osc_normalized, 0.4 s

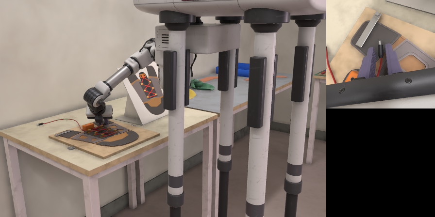R 697 -42 32, 45 -55 -70, -78 -63 0, 20. Base. Camera -482 922 516, 62 -74 -27, -77 -64 -2

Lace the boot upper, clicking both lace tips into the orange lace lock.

[0.001, 0.000, 0.016, -0.001, 0.000, -0.014, 1.00, 0.000, 0.000, 0.000]
